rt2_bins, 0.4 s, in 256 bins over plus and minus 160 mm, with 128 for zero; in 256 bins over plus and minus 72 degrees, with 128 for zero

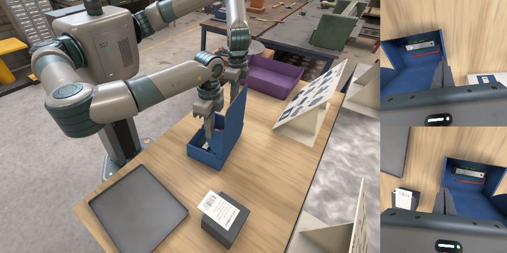R 658 -82 186, 9 0 -100, -6 100 0, 2. L 652 145 188, 9 1 -100, -1 100 1, 2. Base. Camera 866 -519 694, -40 59 -70, 83 55 -1

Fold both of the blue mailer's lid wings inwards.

0 108 127 112 129 102 127 254 108 126 111 129 102 130 255 128 128 128
